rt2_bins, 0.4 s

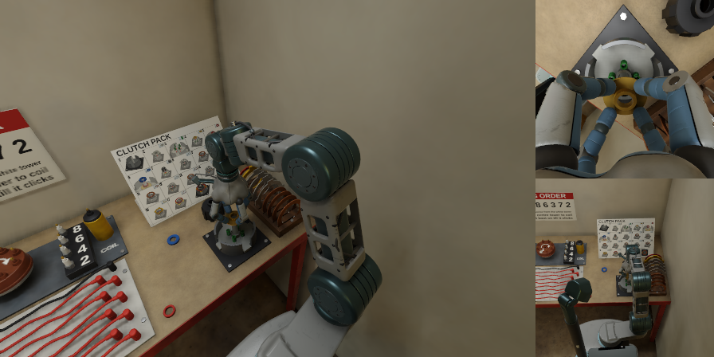R 453 -147 995, 0 0 -100, -5 -100 0, 40, tips 0 -29 157, 30 0 157, 0 30 158, -30 0 157. Base. Camera 3 106 1567, 57 -51 -64, -66 -75 0

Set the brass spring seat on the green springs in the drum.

0 128 129 121 128 128 128 214 128 128 128 128 128 128 128 128 128 128 128 128 128 128 128
